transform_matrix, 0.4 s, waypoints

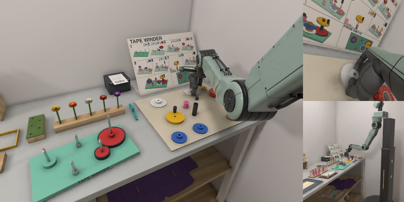R 749 -119 11, 0 0 -100, 95 -32 0, 13, tips 22 33 129, 23 78 130, 8 53 77, -13 50 69. Base. Camera -12 271 483, 82 -18 -54, -21 -98 0
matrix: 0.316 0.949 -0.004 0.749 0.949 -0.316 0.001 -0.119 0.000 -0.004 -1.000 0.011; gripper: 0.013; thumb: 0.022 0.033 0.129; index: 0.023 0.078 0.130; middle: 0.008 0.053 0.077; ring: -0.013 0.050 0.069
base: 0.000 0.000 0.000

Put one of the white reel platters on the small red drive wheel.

matrix: 0.300 0.954 -0.001 0.744 0.954 -0.300 0.000 -0.111 0.000 -0.001 -1.000 0.080; gripper: 0.000; thumb: 0.023 0.038 0.127; index: 0.024 0.073 0.129; middle: 0.009 0.054 0.076; ring: -0.013 0.051 0.067
